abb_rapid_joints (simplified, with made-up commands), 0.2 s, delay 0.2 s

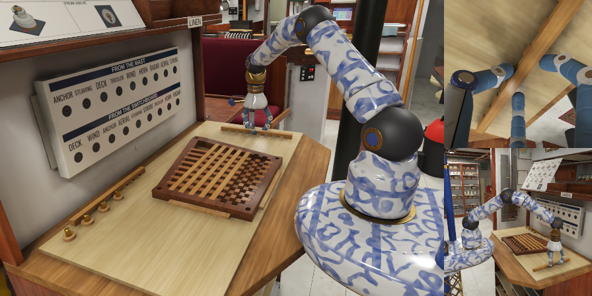R joints 43 49 0 73 0 58 45, 476 -393 34, 0 0 -100, 3 -100 0, 42, tips 0 -15 147, 31 18 146, -31 18 147. Torso joints 549. Base. Camera 143 677 487, 37 -83 -43, -92 -39 -2
MoveAbsJ [43.0,48.7,-0.5,73.0,0.2,58.2,44.8], v10, fine, tool0;
g_MoveTo 42.0;
Set_thumb [0.0,-14.9,146.8];
Set_index [31.2,18.0,146.3];
Set_middle [-31.0,18.4,146.8];
Set_torso [548.9];
Set_base [0.0,0.0,0.0];

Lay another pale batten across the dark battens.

MoveAbsJ [43.0,48.7,-0.5,73.0,0.2,58.1,44.8], v10, fine, tool0;
g_MoveTo 22.4;
Set_thumb [0.0,-5.1,146.0];
Set_index [29.2,17.0,146.3];
Set_middle [-29.0,15.9,146.8];
Set_base [0.0,-0.1,0.0];
